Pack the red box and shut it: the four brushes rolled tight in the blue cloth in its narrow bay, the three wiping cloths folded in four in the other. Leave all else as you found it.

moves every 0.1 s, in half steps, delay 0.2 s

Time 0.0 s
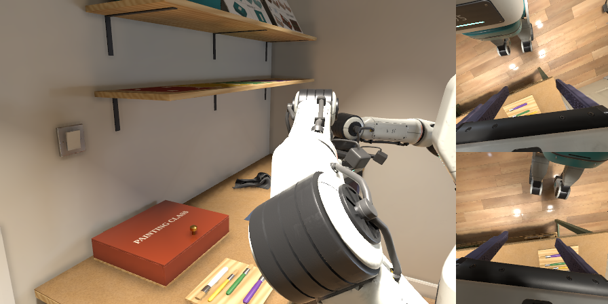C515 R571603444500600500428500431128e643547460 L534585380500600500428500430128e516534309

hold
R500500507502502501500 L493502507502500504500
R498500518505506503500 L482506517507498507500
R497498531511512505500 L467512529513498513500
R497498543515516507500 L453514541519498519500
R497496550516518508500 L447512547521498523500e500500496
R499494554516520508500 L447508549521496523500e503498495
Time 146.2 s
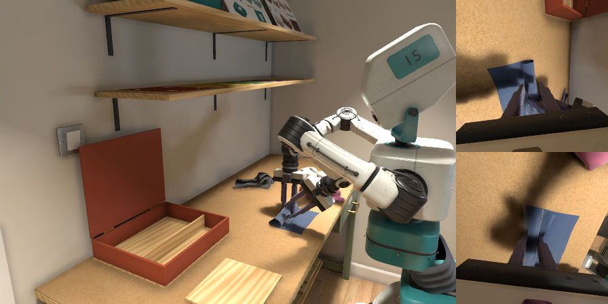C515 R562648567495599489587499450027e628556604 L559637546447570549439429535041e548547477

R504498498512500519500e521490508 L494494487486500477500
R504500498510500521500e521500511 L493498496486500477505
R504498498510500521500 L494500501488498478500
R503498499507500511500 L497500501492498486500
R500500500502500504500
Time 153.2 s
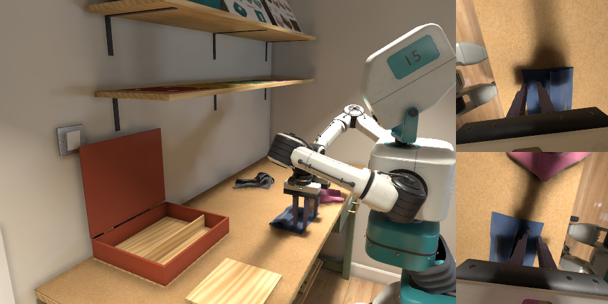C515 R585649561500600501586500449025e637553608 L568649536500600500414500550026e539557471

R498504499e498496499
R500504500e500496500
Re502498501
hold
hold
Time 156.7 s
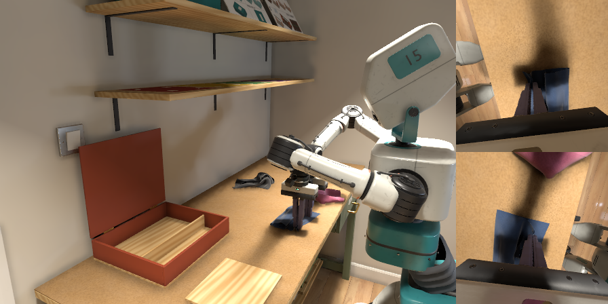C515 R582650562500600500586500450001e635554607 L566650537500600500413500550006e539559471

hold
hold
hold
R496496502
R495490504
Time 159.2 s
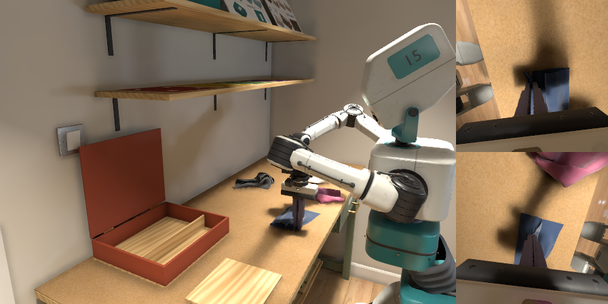C515 R571639569498600497586501450001e635552606 L566650537500600500413500550006e539559471

hold
R502502497
R508504491502500504500
R515508488503500507500
R519510486505500508500
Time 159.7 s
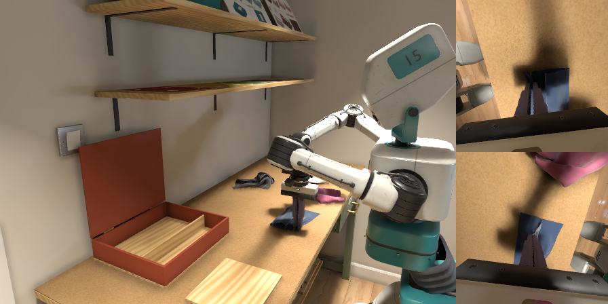C515 R571640568497600497586501450001e635552606 L566650537500600500413500550006e539559471

R517512485505500508500
R515512484505500508500
R513518487507500507500
R512522489508500505500
R508520491506500502500
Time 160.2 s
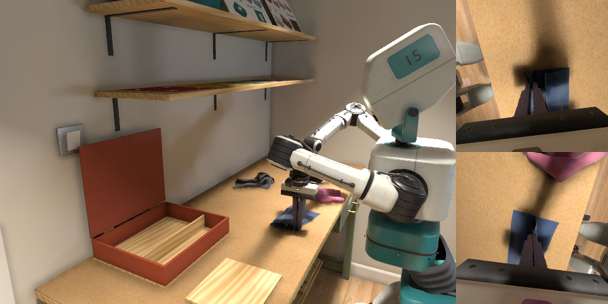C515 R576643564490599502586510450001e638551607 L566650537500600500413500550006e539559471

R506514494504500500500
hold
R501502498
hold
hold
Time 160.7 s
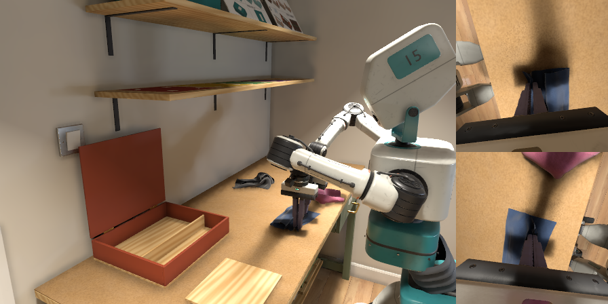C515 R577646563488599507586514450001e636551606 L566650537500600500413500550006e539559471

R500502500500500500524
hold
hold
hold
hold
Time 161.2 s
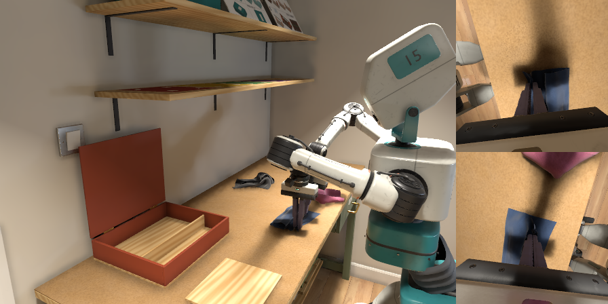C515 R578647562488599507586514450001e636551606 L566650537500600500413500550006e539559471

hold
hold
hold
hold
R503492502498500499500
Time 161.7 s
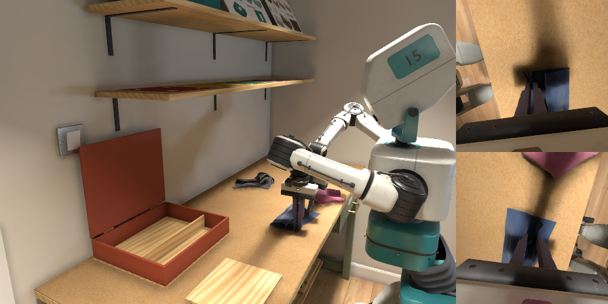C515 R578647562488599507586514450025e636551606 L566650537500600500413500550006e539559471

R507484504496500495500
R513478506495500492500
R516476508495500490500e517490504
R523486512495500490500
R530500517495500492500
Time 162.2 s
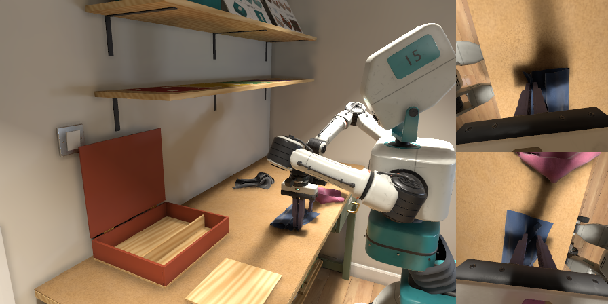C515 R580643563492600504586509450025e638551607 L566650537500600500413500550006e539559471

R534508517495500492500
R533510516495500492500
R522518509
R513528506499500497500
R505528503
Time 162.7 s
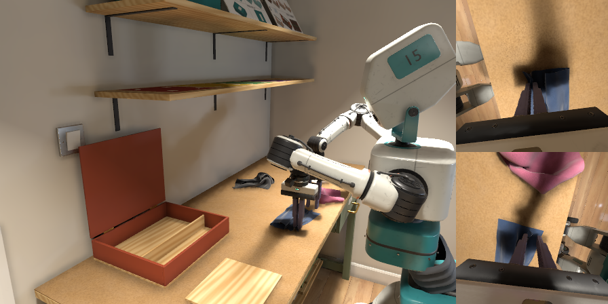C515 R588643567499600500587501450025e645552610 L566650537500600500413500550006e539559471

R503520502
R500510500
hold
hold
hold
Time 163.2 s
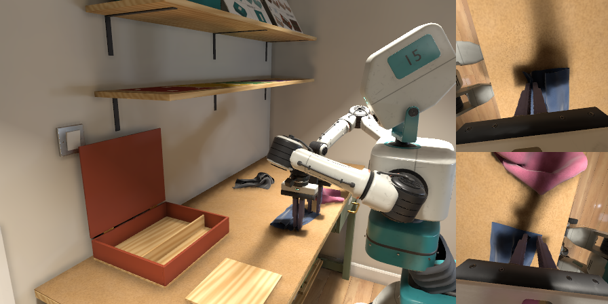C515 R589648568500600500587500450025e645555611 L566650537500600500413500550006e539559471

R503500499
R505502496
R509502494502500501500
R511502490501500503500e504490498
R511502490501502503500
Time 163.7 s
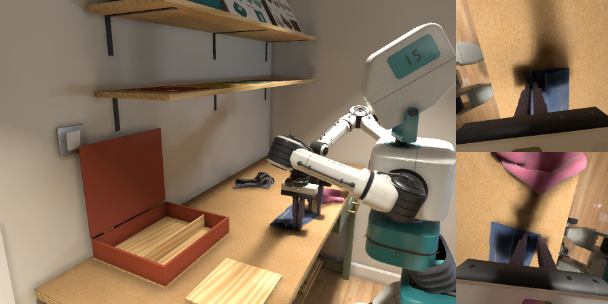C515 R590648567500600500587500450025e645555611 L566650537500600500413500550006e539559471

R511504493502500501500
R506506494502500501500
R501508498
R500506500
hold
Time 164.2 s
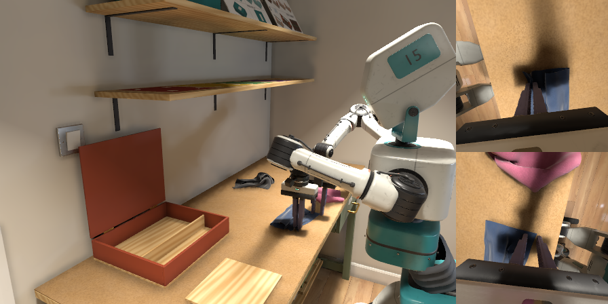C515 R592649565498600501586503450025e645553611 L566650537500600500413500550006e539559471

hold
hold
R499502502
R499504502
hold
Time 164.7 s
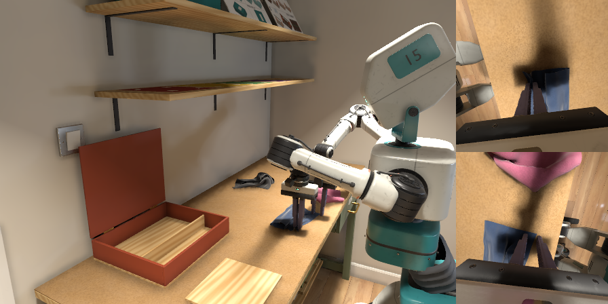C515 R592650565498600501586503450025e645553611 L566650537500600500413500550006e539559471

hold
R500504500
hold
hold
hold
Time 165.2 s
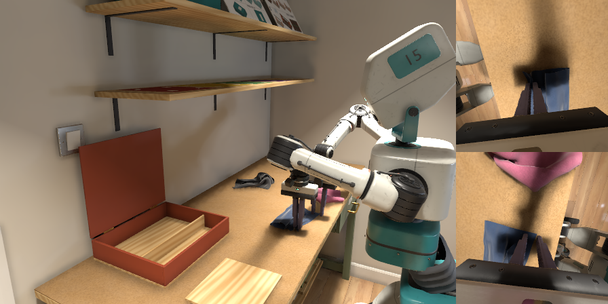C515 R592650565497600502586503450024e645554611 L566650537500600500413500550006e539559471

hold
R499506502498500499495
R498504503
R496504502500500500490
R495504504
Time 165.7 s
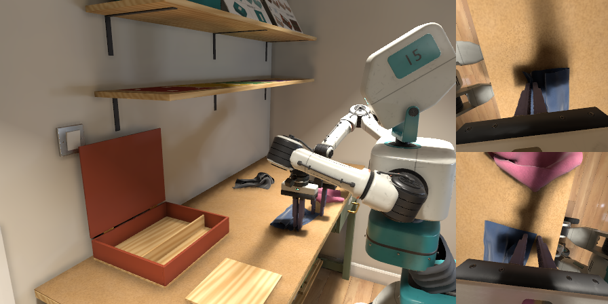C515 R592650565497600501586503450024e645554611 L566650537500600500413500550006e539559471

R496504502499500497496
R496506502
R496506502500500500497
R495506504
R496504502498500499495
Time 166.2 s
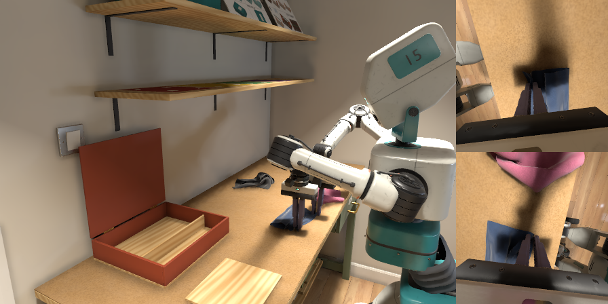C515 R591650566498600502586503450004e644554611 L566650537500600500413500550006e539559471

R493504503
hold
hold
hold
hold
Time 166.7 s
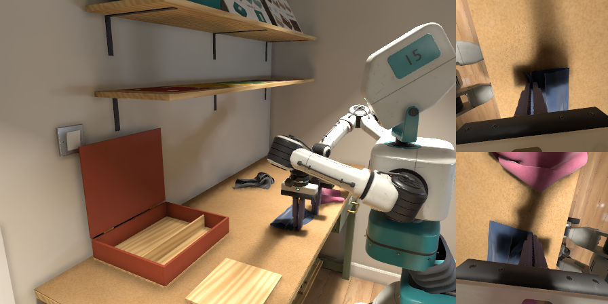C515 R590650566498600501586502449002e644554611 L566650537500600500413500550006e539559471

hold
hold
hold
hold
R498500503 L496502500
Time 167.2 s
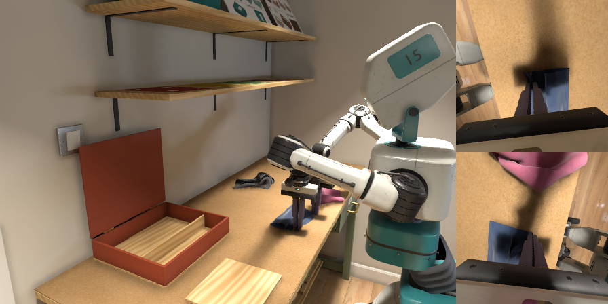C515 R590650566498600501586502449002e644554611 L566650537500600500413500550006e539559471

R496494502 L494498501
R493484503499500497500 L494490501
R493476503 L496482502
R493474503499498497500 L493480503
R493476503 L493482503
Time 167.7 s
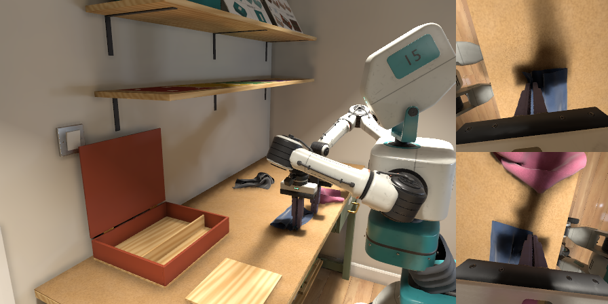C515 R589647567499600501586501450002e644554611 L565649537500600500413500550006e539559471

R491478506498500499500 L492484505
R487480509 L490484505
R485480509 L490486505503500499500
R483480508 L490486505
R483480508499500502500 L491484506
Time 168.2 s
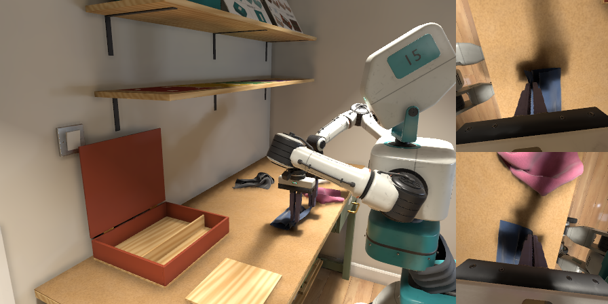C515 R587641568500600500587500450002e645552610 L563644539500600500413500550006e539557470

R485482509 L491484506
R486482510497500501500 L492484505501500498500
R485480509 L492484505
R485480509 L492484505
R486482508499500502500e499490494 L493482503502500501500
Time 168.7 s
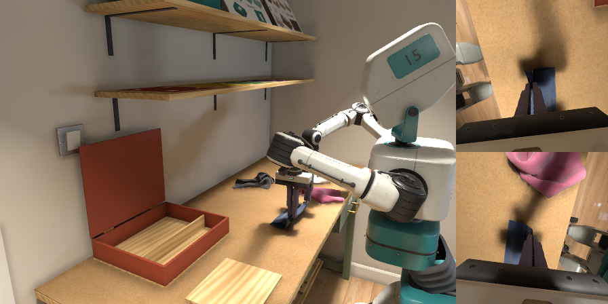C515 R582636571499600498586500450002e645551610 L560640540501600502413500550006e538556469

R486482508 L493482503503500499500
R486480508 L493482503
R489478507 L495482504
R490476505 L496482502e506486499
R492476505 L497482501
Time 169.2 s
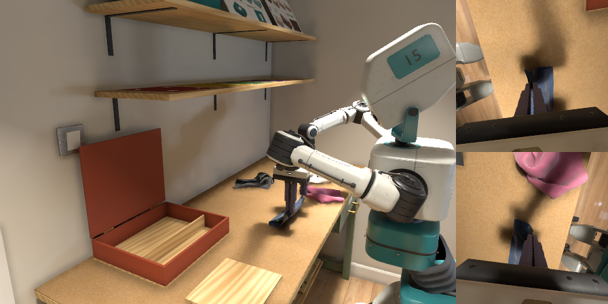C515 R578630573498600498587500450002e645549609 L558635541502600503413500550006e538555467

R493476503 L497482501
R496480502 L499486502
R497486501 L497490501
R497492501 L499494502
hold
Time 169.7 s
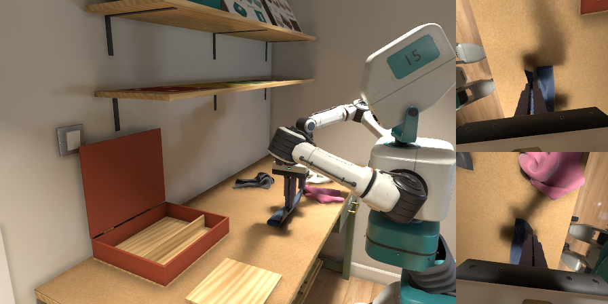C515 R577624574498600498587500450002e645548608 L558630541502600503413500550006e539552467

L500500500
hold
hold
hold
hold
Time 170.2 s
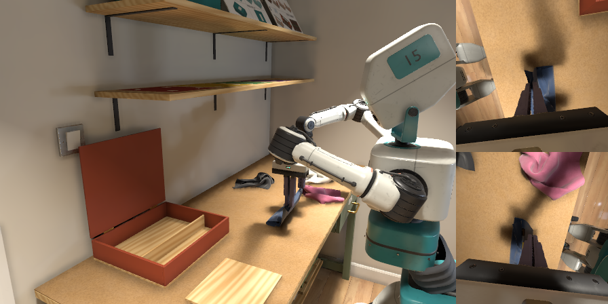C515 R576624574498600498587500450002e645547608 L558630541502600503413500550006e539552467

hold
hold
hold
R499496502 L499496502
R496490502 L496492502
